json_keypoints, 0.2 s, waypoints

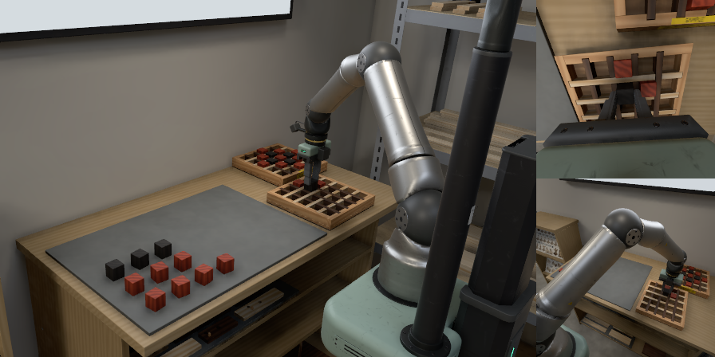R 548 -306 871, 0 0 -100, 2 -100 0, 30. Camera -338 930 1530, 60 -69 -40, -74 -67 6
{"arm": {"points": [548.2, -306.4, 990.5, 547.3, -281.4, 870.6, 548.3, -331.1, 870.5]}}

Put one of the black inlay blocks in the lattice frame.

{"arm": {"points": [548.0, -306.3, 975.0, 547.4, -296.0, 855.0, 547.8, -316.4, 855.0]}}
